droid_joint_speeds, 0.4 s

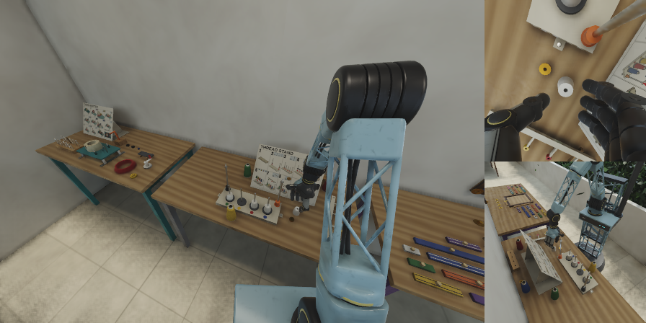R joints 0 28 -13 123 12 31 -23, 584 -96 74, 0 1 -100, 100 3 0, 50, tips 0 -38 176, 30 36 178, 0 36 178, -30 35 178. Torso joints 487. Base. Camera 26 206 827, 77 3 -64, 3 -100 0

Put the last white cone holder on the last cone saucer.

[0.04, 0.07, 0.04, 0.01, 0.03, -0.07, -0.06, 0.67, 0.000, 0.000, 0.000, 0.000, 0.000, 0.000, 0.000, 0.000, 0.000, 0.000, 0.000, 0.000, 0.000, 0.000, 0.000, 0.000]
